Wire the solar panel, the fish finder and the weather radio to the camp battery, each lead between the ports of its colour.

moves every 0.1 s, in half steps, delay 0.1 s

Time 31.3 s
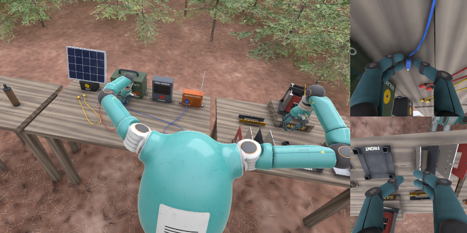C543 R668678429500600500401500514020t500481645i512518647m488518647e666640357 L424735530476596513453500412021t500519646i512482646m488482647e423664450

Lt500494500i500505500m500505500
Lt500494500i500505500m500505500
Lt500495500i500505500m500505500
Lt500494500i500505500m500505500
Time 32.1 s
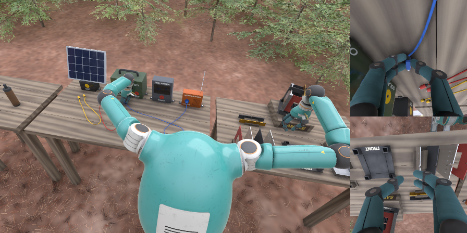C543 R668678429500600500401500514020t500481645i512518647m488518647e666639357 L424735530477596514452501412006t500511646i512487647m488488647e423665450

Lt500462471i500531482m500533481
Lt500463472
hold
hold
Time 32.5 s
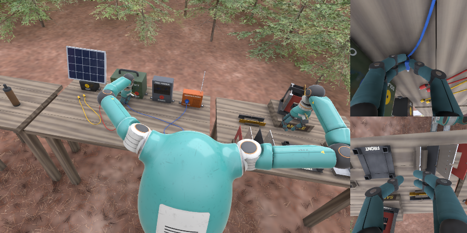C543 R668678429500600500401500514020t500481645i512518647m488518647e666639357 L424735530477596514452501412002t500508644i512489646m488489647e423665450

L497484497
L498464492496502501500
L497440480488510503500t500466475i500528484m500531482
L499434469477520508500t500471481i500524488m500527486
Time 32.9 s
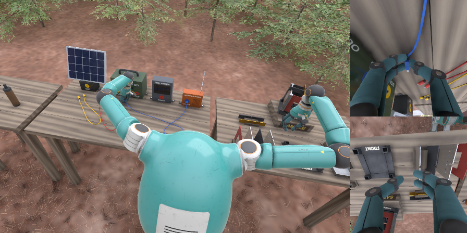C543 R667678429500600500401500514020t500481645i512518647m488518647e666639357 L424730529476596512451499413002t500507644i512489646m488488647e422663449

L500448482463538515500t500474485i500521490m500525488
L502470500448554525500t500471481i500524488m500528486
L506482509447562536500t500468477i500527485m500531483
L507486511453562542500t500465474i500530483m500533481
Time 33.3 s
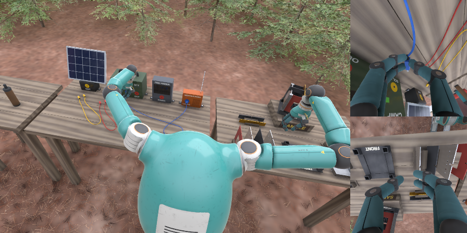C543 R667678429500600500401500514020t500481645i512518647m488518647e666639356 L423720525463593493429467437002t500507644i512489646m488488647e430660454

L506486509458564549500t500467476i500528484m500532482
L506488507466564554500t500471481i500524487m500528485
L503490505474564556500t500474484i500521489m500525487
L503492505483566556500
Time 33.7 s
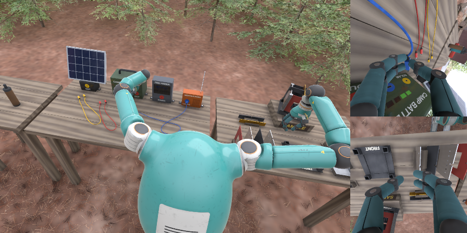C543 R668678429500600500401500514020t500481645i512518647m488518647e666639357 L424717527428569496432428488002t500507644i512489646m488488647e442660461

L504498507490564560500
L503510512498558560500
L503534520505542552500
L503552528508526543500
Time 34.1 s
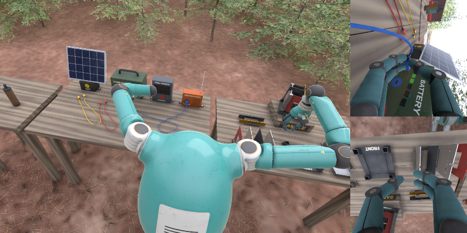C543 R667678429500600500401500514020t500481645i512518647m488518647e666639357 L424717530410533530471406515002t500507644i512489646m488488647e438660459

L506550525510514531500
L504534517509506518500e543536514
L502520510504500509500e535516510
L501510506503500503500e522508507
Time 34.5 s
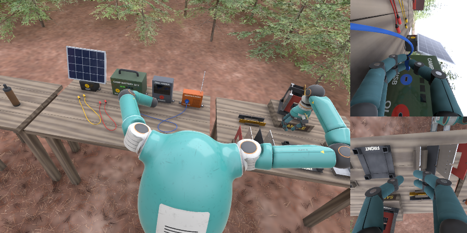C543 R667678429500600500401500514020t500481645i512518647m488518647e666639357 L425726535409512540492401511002t500507644i512489646m488488647e446671462

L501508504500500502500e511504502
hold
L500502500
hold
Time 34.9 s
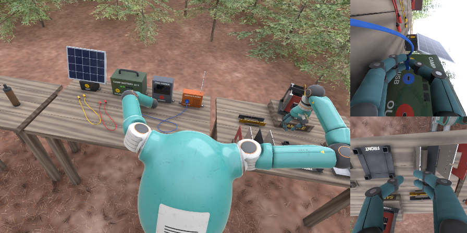C543 R667678429500600500401500514020t500481645i512518647m488518647e666639357 L425727536409510539493401511002t500507644i512489646m488488647e450672463

hold
L507500519496492491500
L513498536491484482500
L514498540491486482500
L510500533495492489500
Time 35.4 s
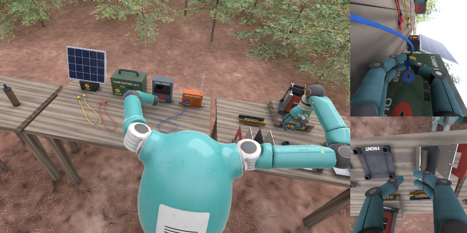C543 R667678429500600500401500514020t500481645i512518647m488518647e666639357 L426727540407518533486402513002t500507644i512489646m488488647e454674464

L506500523499496494500
L502500518
L504500516t500472482i500523488m500526486
L505500519t500469479i500526486m500529484
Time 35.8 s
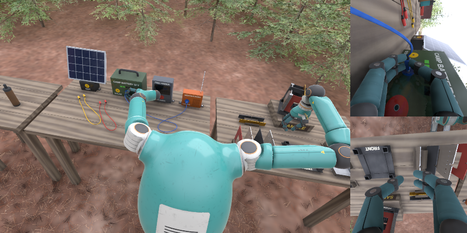C543 R667678429500600500401500514020t500481645i512518647m488518647e666639357 L427727544407524528480403515002t500507644i512488646m488488647e462678465

L502502524t500467476i500529484m500532482
L502502526t500465474i500530483m500533481
L504500524
hold
